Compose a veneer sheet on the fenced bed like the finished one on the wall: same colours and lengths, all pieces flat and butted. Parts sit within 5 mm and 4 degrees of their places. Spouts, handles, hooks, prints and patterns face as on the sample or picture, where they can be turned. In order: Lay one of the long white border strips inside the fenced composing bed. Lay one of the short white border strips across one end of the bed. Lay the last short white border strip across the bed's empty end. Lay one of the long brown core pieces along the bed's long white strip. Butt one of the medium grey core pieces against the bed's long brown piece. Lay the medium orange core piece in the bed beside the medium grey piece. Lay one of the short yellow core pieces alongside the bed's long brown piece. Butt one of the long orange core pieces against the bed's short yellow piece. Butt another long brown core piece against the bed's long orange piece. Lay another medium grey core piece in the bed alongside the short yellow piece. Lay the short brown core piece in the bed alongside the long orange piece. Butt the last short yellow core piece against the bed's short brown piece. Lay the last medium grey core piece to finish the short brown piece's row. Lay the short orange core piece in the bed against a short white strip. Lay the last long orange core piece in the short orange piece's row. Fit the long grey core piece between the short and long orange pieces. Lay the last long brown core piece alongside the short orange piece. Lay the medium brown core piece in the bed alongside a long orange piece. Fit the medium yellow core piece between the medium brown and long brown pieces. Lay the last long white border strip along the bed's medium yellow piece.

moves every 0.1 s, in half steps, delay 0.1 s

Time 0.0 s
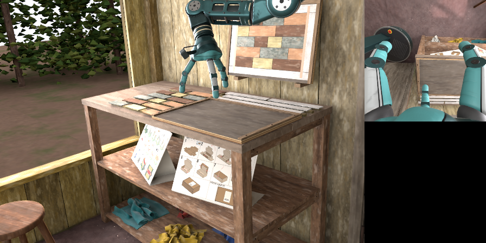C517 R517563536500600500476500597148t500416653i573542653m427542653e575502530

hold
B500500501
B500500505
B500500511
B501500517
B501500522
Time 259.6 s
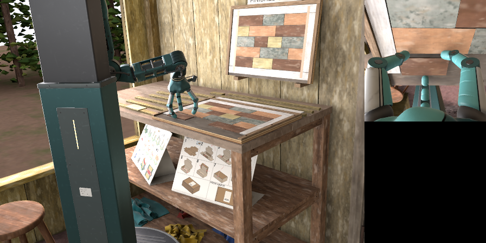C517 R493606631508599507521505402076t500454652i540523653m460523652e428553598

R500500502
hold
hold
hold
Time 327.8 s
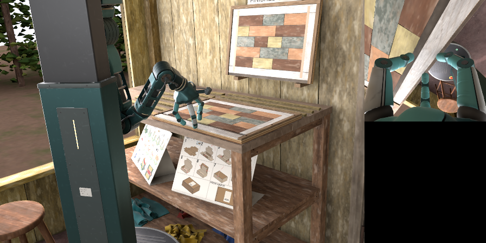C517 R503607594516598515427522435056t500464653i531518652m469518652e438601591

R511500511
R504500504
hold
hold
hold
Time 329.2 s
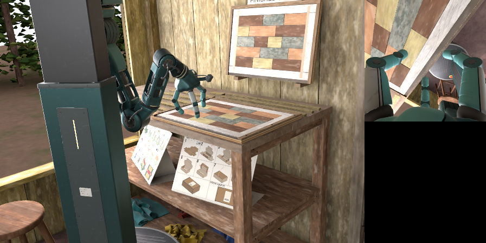C517 R505595595517597515428522435085t500449653i544525652m456525652e449598588

hold
hold
hold
R500496500
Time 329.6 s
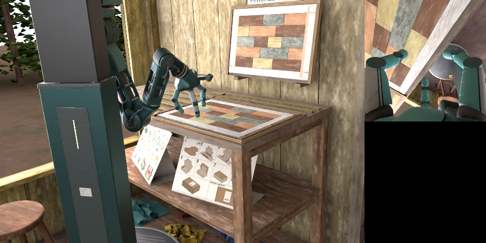C517 R505595595517597515428522434085t500449653i544525652m456525652e449598588

R498484500e500484500
R500468500e500466500
R500454500e504456498
R500448500e510454495
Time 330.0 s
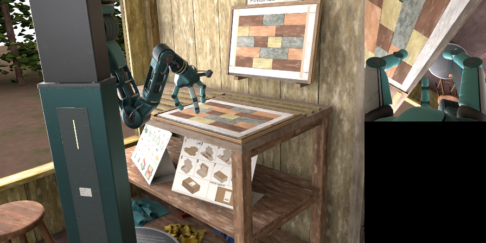C517 R505590595517597515428522434085t500449653i544525652m456525652e450595588

R500452500e508456497
R500458500e502458498
R500462500e498460500
R500462500e496460500
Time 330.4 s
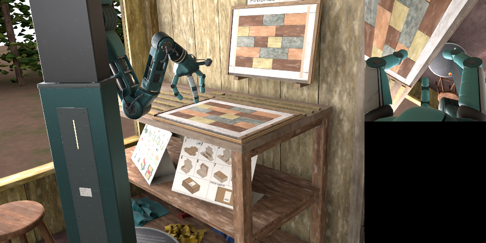C517 R505580595517597515428522434085t500449653i544525652m456525652e451586587

R498470500e488462505
R498484500e486476505
hold
hold
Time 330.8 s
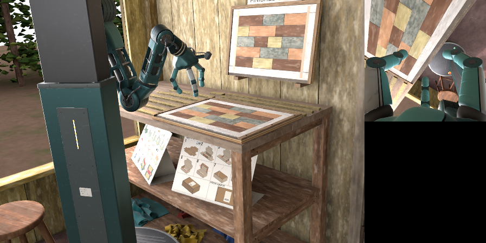C517 R504575595517598515428522434085t500449653i544525652m456525652e449578588

hold
hold
hold
hold
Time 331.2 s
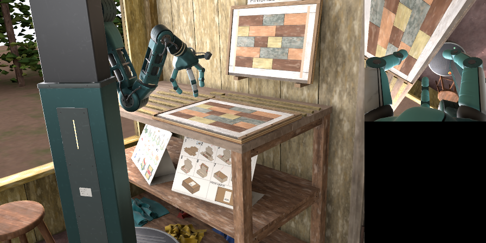C517 R504575595517597515428522434085t500449653i544525652m456525652e449579588

hold
hold
hold
hold
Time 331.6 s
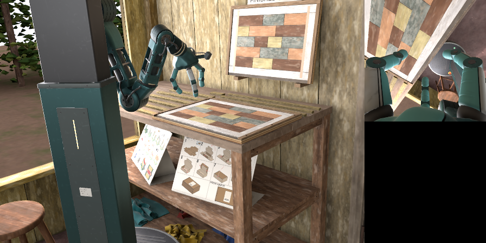C517 R504575595517597515428522434085t500449653i544525652m456525652e449578588

hold
hold
hold
hold
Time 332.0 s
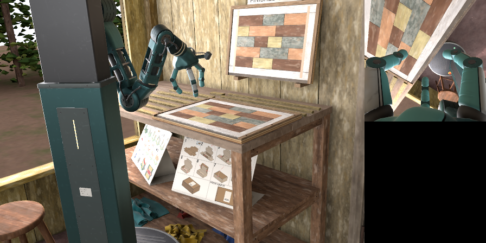C517 R504575595517597515428522434085t500449653i544525652m456525652e449578588

done
